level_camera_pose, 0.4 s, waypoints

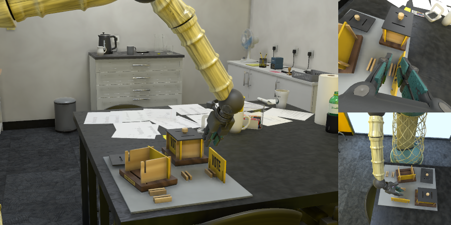R 164 470 1511, -21 76 62, 95 1 31, 24. Camera 635, 0 24 97, 100 -1 0
R541617628479576562595501531024

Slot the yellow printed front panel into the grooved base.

R549623628482575563596500528024
